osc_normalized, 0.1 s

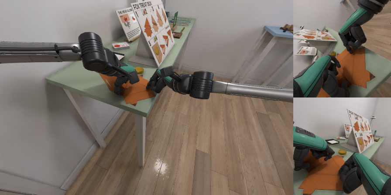R 578 -55 13, 22 57 -79, 96 0 26, 0, tips 21 44 80, 17 51 125, 6 44 75, -10 40 66, -22 39 60. L 575 39 19, 15 13 -98, -80 60 -4, 30, tips 16 -16 107, 16 -78 108, 6 -44 74, -10 -40 66, -21 -39 60. Base. Camera 212 -8 317, 71 -8 -70, -8 -100 2

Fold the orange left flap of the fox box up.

[0.000, 0.000, 0.000, 0.000, 0.000, 0.000, 1.00, 0.000, 0.000, 0.000, 0.000, -0.006, 0.000, 0.000, 0.000, 0.000, 0.000, 0.000, 0.000, 0.000, 0.000, 0.000, 0.025, 0.007, -0.021, 0.000, 0.000, 0.000, 0.39, 0.000, 0.000, 0.000, 0.000, 0.000, 0.000, 0.000, 0.000, 0.000, 0.000, 0.000, 0.000, 0.000, 0.000, 0.000, 0.000, 0.000, 0.000]
